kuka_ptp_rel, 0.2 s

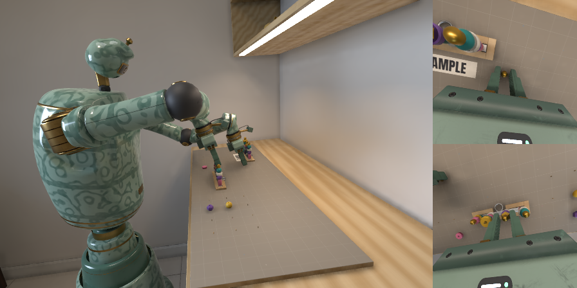R joints 112 13 -102 107 -127 93 65, 467 2 101, 29 1 -96, 5 -100 0, 22. L joints 61 24 -45 91 83 -124 -94, 597 180 26, 29 1 -96, 4 -100 0, 20. Torso joints 274. Base. Camera 443 -843 391, 3 97 -25, 100 -5 -8

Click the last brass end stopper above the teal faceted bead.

R: PTP_REL {A1 -0.05, A2 -0.06, A3 -0.02, A4 -0.13, A5 0.00, A6 -0.04, A7 -0.05}
R: GRIP(26.9)
L: GRIP(0.0)
